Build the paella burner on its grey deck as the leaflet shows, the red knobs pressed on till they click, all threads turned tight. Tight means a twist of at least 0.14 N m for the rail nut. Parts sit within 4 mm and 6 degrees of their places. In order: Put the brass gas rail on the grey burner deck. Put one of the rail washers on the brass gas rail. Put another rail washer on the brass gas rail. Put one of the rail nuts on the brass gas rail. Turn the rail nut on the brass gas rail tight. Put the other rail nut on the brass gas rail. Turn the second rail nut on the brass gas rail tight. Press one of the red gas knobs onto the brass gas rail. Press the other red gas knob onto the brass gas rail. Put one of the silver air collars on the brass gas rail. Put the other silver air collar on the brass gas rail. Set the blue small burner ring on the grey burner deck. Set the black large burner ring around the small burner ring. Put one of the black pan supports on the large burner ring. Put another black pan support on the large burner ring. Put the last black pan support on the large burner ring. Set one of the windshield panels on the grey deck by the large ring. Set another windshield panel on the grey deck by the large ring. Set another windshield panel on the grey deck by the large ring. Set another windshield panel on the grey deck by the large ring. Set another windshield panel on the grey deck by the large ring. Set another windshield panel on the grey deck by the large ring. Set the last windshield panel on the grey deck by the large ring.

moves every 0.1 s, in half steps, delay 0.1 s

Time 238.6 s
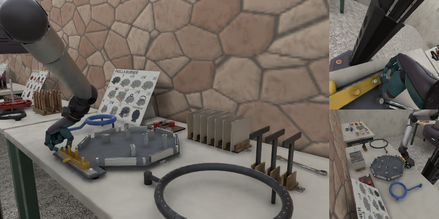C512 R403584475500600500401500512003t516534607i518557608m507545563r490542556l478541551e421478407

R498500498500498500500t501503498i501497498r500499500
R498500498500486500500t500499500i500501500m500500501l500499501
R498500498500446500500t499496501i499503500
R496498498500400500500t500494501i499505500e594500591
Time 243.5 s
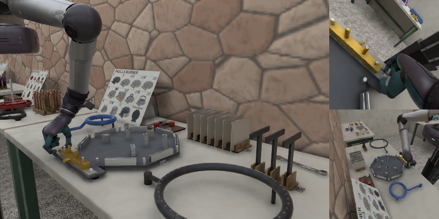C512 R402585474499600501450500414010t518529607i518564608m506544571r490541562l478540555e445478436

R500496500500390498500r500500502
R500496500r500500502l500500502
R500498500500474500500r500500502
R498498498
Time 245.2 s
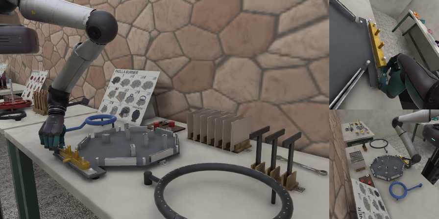C512 R402584474499600500506500400003t518533606i519558608m507544571r490540563l479539557e451478459

R498498500500634500500t501510495i502488493m500500497r500500497l500500498
R498498500500652500500t500512494i502487492m500500497r500500497l500500498e432500328
R500498500500660500500t501514493i502485491m500500497l500501498
R500498500500662500500t501516491i501484489m500500497r500501498l500501498e392504326
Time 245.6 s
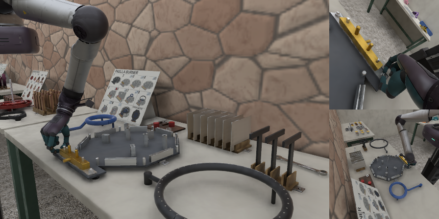C512 R402584474500600501450500414003t518533606i521558608m507544566r490540559l479540554e446478440

R500498500500664500500t503517490i501482488l500501498
R500498502500656500500t503518490m500501498
R500498500500616500500r499501499l500501499e391504395
Ri503482487
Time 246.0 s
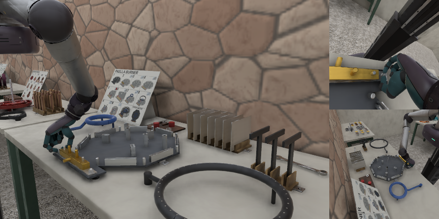C512 R403584475500600500401500483003t517533606i519558609m507544563r491541557l478541551e429478414

hold
R498498500500510500500r500502499
R498498500
hold
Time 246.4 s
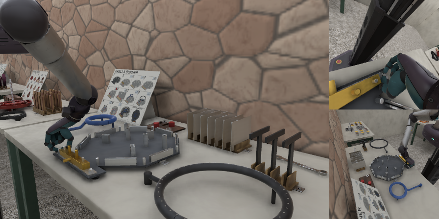C512 R403584475500600500401500512003t517533606i518558609m507545563r490542556l478542551e421478407

Rt503514493i503486491
R498500500500496500500t501505498i501495498
R498500498500484500500t500499500i500501500r500499500
R498500498500444500500t500496501i500503500
R496500498500402500500t500494502i499505500e592500589
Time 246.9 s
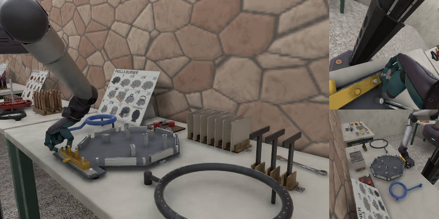C512 R403584475500600500401500510004t517533606i518558609m507545563r490543556l478542551e421478407

R496498498500366500500t500495501
R498496500500350500500t500499499i499504500m500500501r500500501l500500501e616500649
R500496498498344500500t500502498i500502499m500499505r500499504l500498504
R500498498498344500500m500499506l500499503e588504672
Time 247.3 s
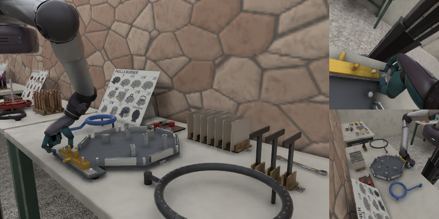C512 R402585474500600501413500451012t517527607i517564609m507545563r490542556l478542551e437478423

R502496498498342500500m500500506r500499507l501498505
R502496498500350500500t501501500m500500506r500499505l500500503
R500496500500390498500t501500500m500500505r500500504l500500503e531506625
R500496500500436498500r500500502l500500502
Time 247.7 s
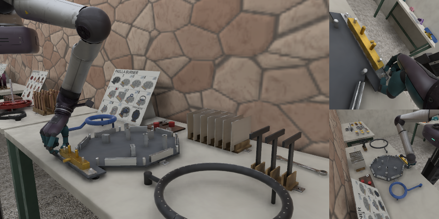C512 R402585474499600500479500402010t517530606i518565608m507544571r490540564l478540557e450478450

hold
hold
R498498498500498500500l501500501
Ri500499500
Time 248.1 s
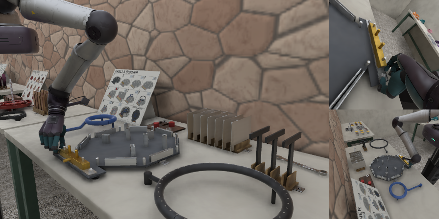C512 R403584474500600500507500400010t518530606i518565608m507544574r490540566l478540558e451479459

Rt500505500i501495500l500499501
hold
Ri501495500
Rt500497500i500495500
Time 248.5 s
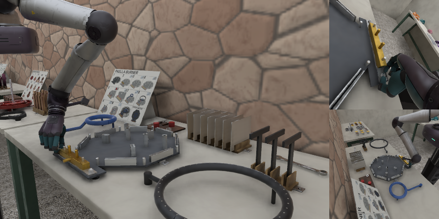C512 R402584474500600500507500400005t518533606i518561608m507544574r490540566l478539560e451479459

Rt500497500i500495500
Rt500501499i500497498
Rt501510496i502491494m500500498r500500498l501501498
Rt502517492i503486490m500500497r500500497
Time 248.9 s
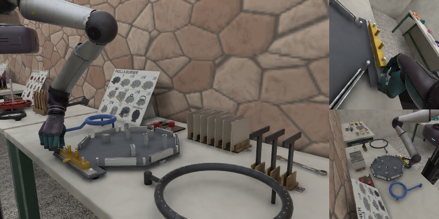C512 R402584474500600500507500400004t518532606i518557608m507544574r490540566l478539560e451479459

R498498500500508500500m500500497r500500497l501501497
R498498500500548500500t502510495i502490494m500500497r500500497
R498498500500596500500m500500497r500500497l501500498e475496390
R498498502500634500500t502509495i501491494m500500497r500500497l500500498
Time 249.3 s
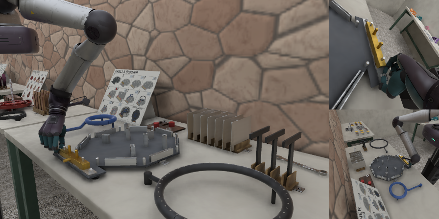C512 R402584474500600500495500400002t517534606i520557608m507544569r490540562l479540556e451478458

R500498502500652500500i501490494m500500497r500500497l500500498e434498328
R500498502500660500500t502511493i501488492m500500497l500500498
R500498502500662500500t502513492i501487491m500500497r500501497l500501498e394502326
R502498500500664500500t503515491i500485490m500500497l500501498
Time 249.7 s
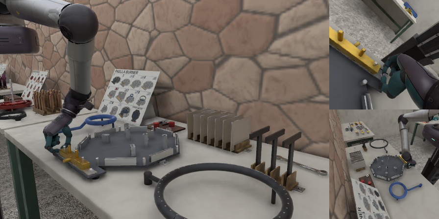C512 R402584475500600500424500434002t517534606i523557607m507544565r490540559l479540554e443478433

R502498498500656500500m500501498l500501498e362502347
R502498498500614500500t503516491r499501499
R500498500500566500500t504516490l500501499
hold
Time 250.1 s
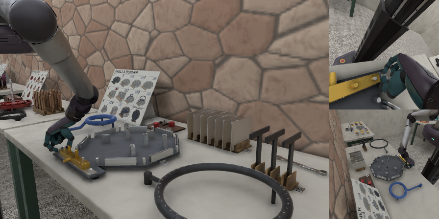C512 R403584475500600500400500505002t516534606i519557608m507545563r490542556l478541551e424478410

Rr500502499
hold
Rt504512493i502488492m500500499
Rt503507496i501492495
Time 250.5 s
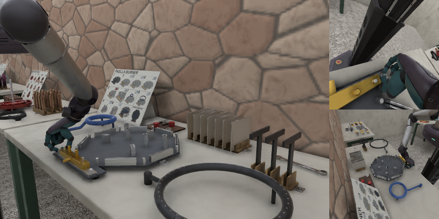C512 R403584475500600500401500512002t517534606i519557608m507545563r490543556l478542551e421478407

R498498498502496500500t501503499i501497499
R498498498500486500500t499499500i500501500m500500501r500499500
R496498496500446500500t499496501i500503500
R496500498500402500500t500494501i500505500e592500589
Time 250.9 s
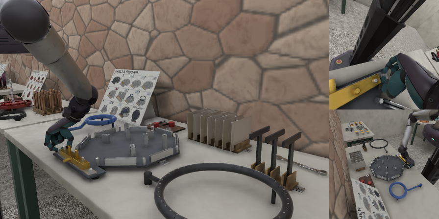C512 R403584475500600500400500508004t517533606i519558608m507545563r490543556l478542551e421478407

R498498498500366500500
R498498500500350500500t500499499i500504500m500500501r500500501l500500501e616500649
R500496498500344500500t500501499m500499505r500498503l500498504
R500498498500342500500i499501499m500498507r500498506l500499503e588502670
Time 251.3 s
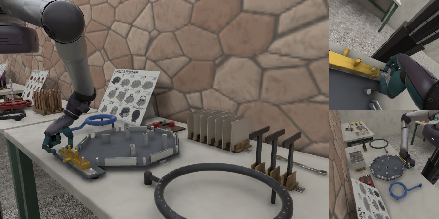C512 R402585474500600501418500443011t517528607i519564608m507545564r490542556l478542552e437478423

R500496498498342500500t501501500i499500500m500499507r500499504l501498505
R500496498498350498500i499500500m500500505l500500503
R500496500500390498500m500500504r500500502l500500502e531506627
R500496500l500500502
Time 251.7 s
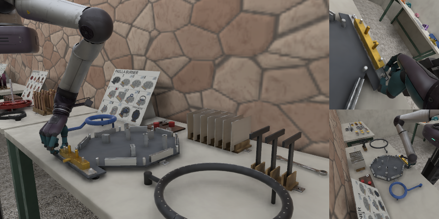C512 R402585474499600500488500401010t517529607i518564608m507543572r490541561l478540557e450478450

R500496498500474500500r500500502
R500498498r500500502
Rr500500502l501500501
Rr500500502
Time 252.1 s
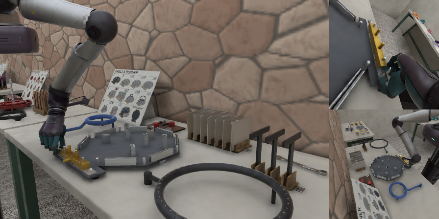C512 R403584474499600500507500400009t518530607i518564608m507543574r490540564l478540558e451478459

Rt500505500i501495500r500500502l501499501
hold
Ri501495500
Rt500498500i501495500
Ri500495500
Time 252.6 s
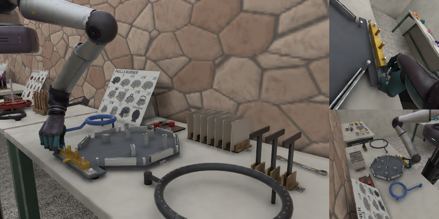C512 R402585474499600500507500400004t518533607i518560608m507543574r490540566l479539560e451478459

Rt500501498i500497498
Rt501510495i502492494m500500498r500500498l500500498
Rt502516492i503486490m500500497r500500497
R498496500500508500500t501510496i502490494m500500497r500500497l501500497
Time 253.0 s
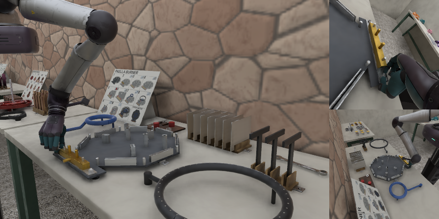C512 R402585474499600500507500400003t518533606i519558608m507543574r490540566l479539559e451478459

R498498500500548500500i501489493m500500497r500500497
R498498500500596500500t500511494i502487492m500500497r500500497l501501497e475496390
R498498500500634500500t500507496i502491494m500500497r500500497
R498498502500652500500t500506497i502491495m500500497r500500497l500500498e434500328
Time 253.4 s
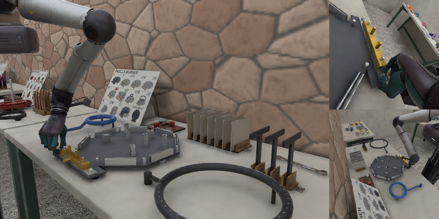C512 R402585474500600500487500401002t519534606i518558608m507543569r490540562l479539556e450478453

R500496502500660500500t499508496i502490494m500500497r500500497l500500498
R500496502500662500500t500510495i503488493m500500497l500500498e393502324
R500498500500664500500t500512494i503487491m500500497r500501498l500501498
R502498500500656500500t501514492i501485490m500501498e362504349
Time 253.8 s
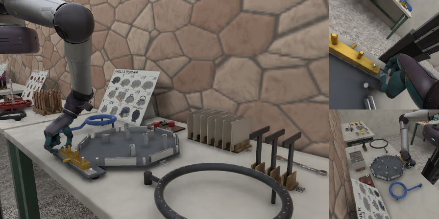C512 R402585475500600500418500443002t518534606i521557608m507543565r491540558l479540553e439478427

R500498500500614500500t502516491i498485490r499501499l500501499
R500498502502566500500i503484489m500501499r499501499l500501499
hold
R498498502500510500500t502514492i503485490r500502499
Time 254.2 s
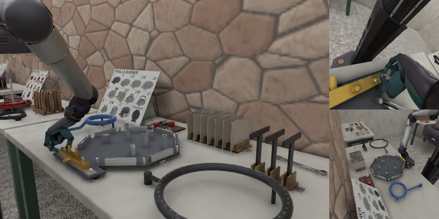C512 R403584474500600500400500508002t517534606i519557608m507544563r490541557l478541551e422478408

Rt503515491i504485489
Rt503516490i504484488
hold
Rt502512493i503487492
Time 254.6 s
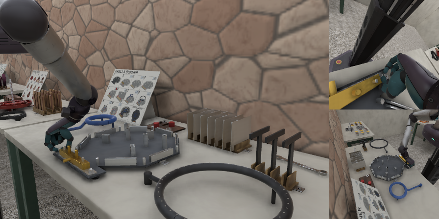C512 R403584474500600500401500512002t517534606i518557608m507545563r490543556l478541551e420478407

R498498502500496500500t501504498i501495498
R498498502500486500500t500499500i500501500
R498498500500446500500t500496501i500503500
R498498498500402500500t499494501i499506500e589500587
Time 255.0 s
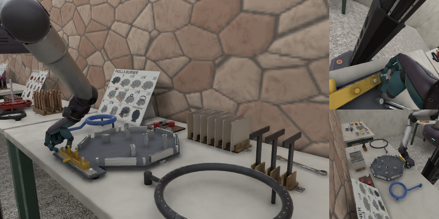C512 R403584475500600500400500508003t518533607i518558608m507545563r490543556l478541551e421478408

R498498498500366500500t499495500i499507500m500499505r500498504l500500503
R498498498500350500500t500499499i499504499m500498507r500499504l500499503
R500498498500344500500t501502499m500499507r500498507l501498506e605500662
R500498496500342500500m499500506l500499503
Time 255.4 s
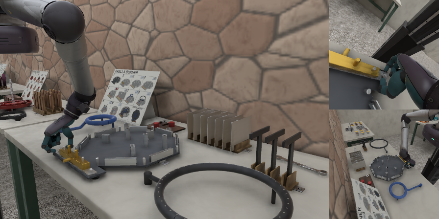C512 R402585474500600501418500442011t517528607i518564608m507543569r490541560l478541554e437478424

R500496496498342500500r500499505l500500503
R502496498498350498500m500501503r500500502l500500502e552508670
R502496500500390498500r500500502
Rl500500501
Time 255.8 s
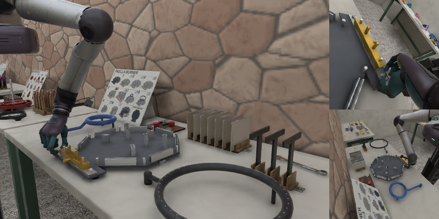C512 R402585474499600500489500401009t518530606i518565607m506543574r490540565l478540558e450478451

R498496498500474500500l500500501
hold
Ri500499500
Rl501499501
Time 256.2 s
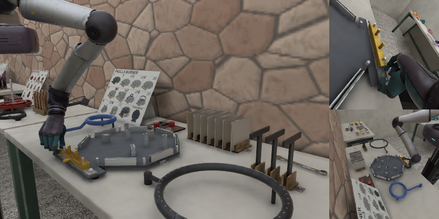C512 R402585474499600500507500400009t518530606i518565607m507544574r490540566l478540559e451479459

Rt500505500i501495500
hold
Ri501495500
Rt500498500i500495500
R500498498i500495500
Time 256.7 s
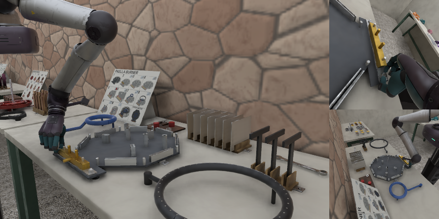C512 R402584474499600500507500400004t518533607i518560608m507544574r490540566l479539560e451479459

Rt500499500i500499500
Rt500508497i501495497m500500499r500500499l500501499
Rt501515493i502489493m500500497r500500497l500500497
R498498500500508500500t502518490i503484489
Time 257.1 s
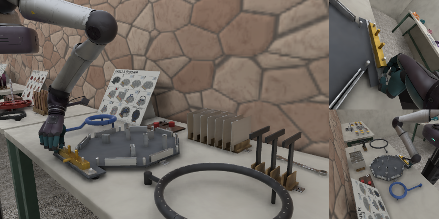C512 R402584474499600500507500400004t518532606i518557608m507544574r490540566l479539560e451479459

R498498500500548500500i504484489m500500497r500500497l501500497
R498498500500596500500t502519489i504482488m500500497r500500497
R498498502500634500500m500500497r500500497l501501498e454496348
R500498502500654500500m500500497r500500497l500500498
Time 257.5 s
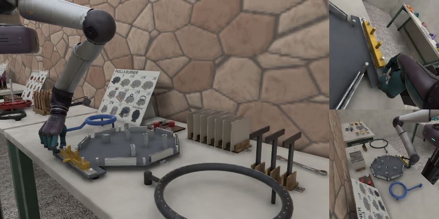C512 R402584474499600500487500401002t519534606i518558608m507544570r490540562l479539556e450478453

R502498502500660500500
R502500500500662500500t500518490m500500497r500501497l500500498e394502326
R502500500500664500500
R502498498500656500500m500500497l500501498e359506346
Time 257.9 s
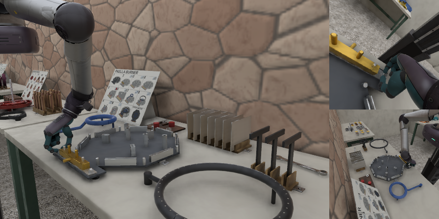C512 R402584475500600500418500443002t519534606i518557608m507544566r491540559l479539554e439478427

R502500498500616500500r499501499
hold
Rm500501499r500501499l500501499
hold
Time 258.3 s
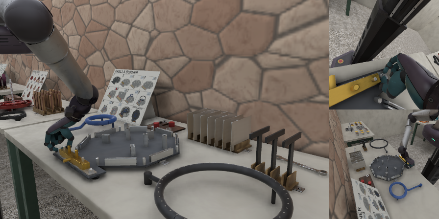C512 R403584475500600500400500508002t516534607i518558609m507544564r490541557l479540552e422478408

hold
Ri504481486r499501499l500501500
Rt504514492i503485490
Rt501505498i501495497r500501500l500499500
Rt500499500i500501500r501499501l500499500
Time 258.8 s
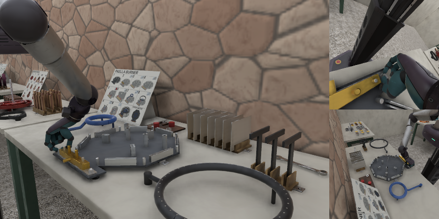C512 R403584475500600500401500512003t515534607i519558609m507545563r490542556l478542551e420478407

Rt500496501i500503500
Rt500494501i499505500
R498498500t501494501i499507499m500499505r500498503l500500503
Rt502499499i499504499m500499506r500499506l501499503
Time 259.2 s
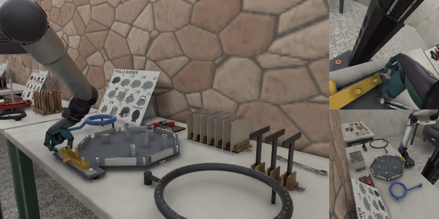C512 R403585474500600500401500512008t515530607i518561609m507545563r491542557l478541551e420479407

Rm500500506l500500504
Rt502502499i500499500m499500506r500499503l501499504
Rt502502500m499499505r499500502l500500503
Rr499500502
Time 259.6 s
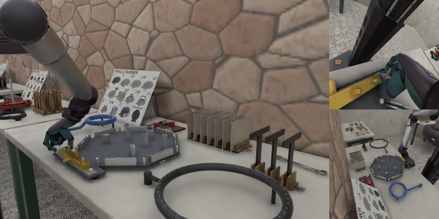C512 R403585475500600500401500512011t517529606i517565608m506544571r491540563l478540556e420479407

Rr500500502l500500502
Rr500500502
hold
Rl501499501
R498498498500494500500m500501501
R496498498500456500500
